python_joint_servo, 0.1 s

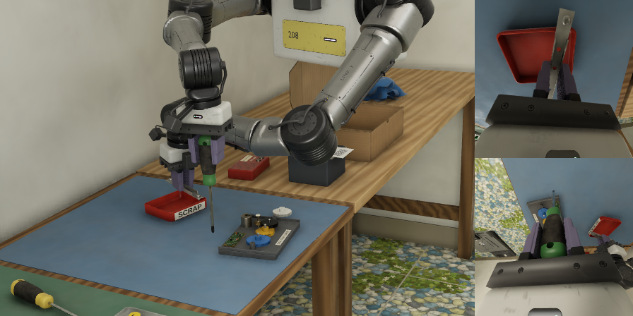R joints 89 -18 -101 43 -81 84 -147, 564 173 234, -4 -2 -100, 46 -89 0, 33. L joints 50 2 -78 86 -128 88 -21, 422 -116 66, -2 -13 -99, -99 15 0, 15. Torso joints 386. Base. Camera 1454 1329 707, -61 -73 -31, -76 65 -5
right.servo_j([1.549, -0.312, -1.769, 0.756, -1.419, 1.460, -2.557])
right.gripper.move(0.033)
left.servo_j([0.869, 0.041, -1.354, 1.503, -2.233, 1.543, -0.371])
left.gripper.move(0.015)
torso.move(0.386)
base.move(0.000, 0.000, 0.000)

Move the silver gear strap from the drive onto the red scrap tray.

right.gripper.move(0.000)
left.servo_j([0.866, 0.037, -1.357, 1.493, -2.238, 1.536, -0.368])
left.gripper.move(0.011)
